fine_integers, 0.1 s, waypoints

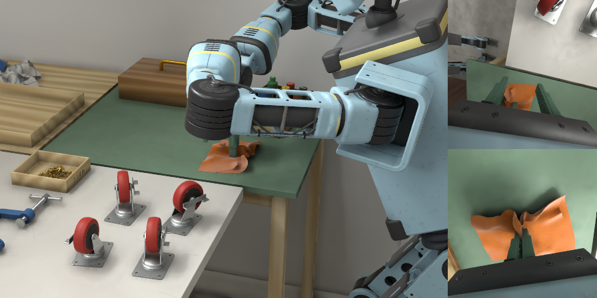R 457 -14 874, 0 0 -100, -9 100 0, 3. L 433 146 988, 0 0 -100, 99 11 0, 58. Base. Camera -161 1634 1748, 33 -84 -44, -93 -37 1
45677,-1371,87401,1451,-31336,-23,266,43330,14602,98804,20941,23371,35,5754,0,0,0

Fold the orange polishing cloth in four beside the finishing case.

45715,-1356,90357,1682,-31372,11,0,43454,14633,98743,21000,23259,144,5754,2,-1,-3
